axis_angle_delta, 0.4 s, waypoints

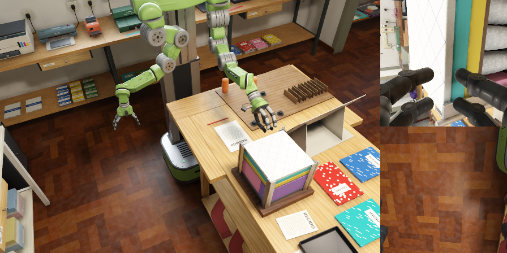R 129 -474 806, 2 -13 -99, 0 99 -13, 126, tips 18 -74 147, 18 74 147, -18 74 147, -18 -74 147. L 781 107 1100, 89 -2 -46, -46 0 -89, 21, tips 19 19 146, 18 -18 147, -18 -19 146, -18 19 147. Base. Camera 1530 -565 2070, -67 25 -70, 40 92 -6

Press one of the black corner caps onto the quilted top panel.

right position: 0.0 0.0 0.0; rotation: -0.92 -0.38 0.01 0.1; thumb: 0.0 0.0 0.0; index: 0.0 0.0 0.0; middle: 0.0 0.0 0.0; ring: 0.0 0.0 0.0
left position: -10.8 10.1 -0.7; rotation: 0.30 0.90 -0.32 13.1; gripper: 2.1; thumb: 0.0 0.0 0.0; middle: 0.0 0.0 0.0; ring: 0.0 0.0 0.0
base: 0.0 0.0 0.0
